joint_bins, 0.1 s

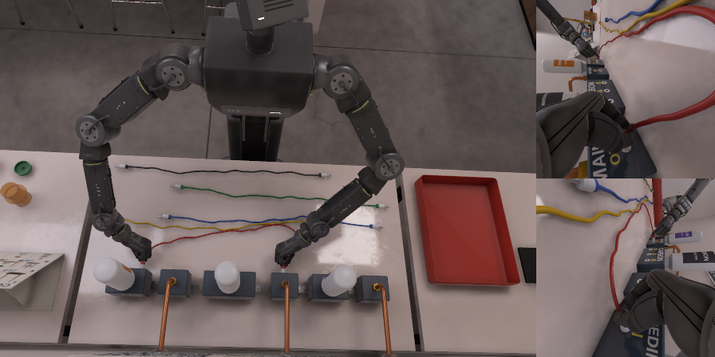R joints 25 55 -67 61 -24 35 14, 465 -360 39, 61 1 -79, -1 100 0, 0, tips 13 30 104, 14 45 105, 5 37 59, -8 34 53, -18 33 48. L joints 32 41 -83 84 1 -5 -7, 463 120 38, 65 0 -76, 1 100 0, 0, tips 13 -31 104, 14 -45 106, 5 -37 61, -8 -34 54, -18 -33 49. Torso joints 870. Base. Camera 723 -6 1381, -40 4 -92, -3 100 6

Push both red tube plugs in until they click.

127 133 128 136 129 124 130 13 128 124 128 127 133 128 128 128 129 128 128 129 128 128 129 127 131 129 135 128 124 128 20 128 132 128 128 124 128 128 128 129 128 128 128 128 128 128 128 128 128 128
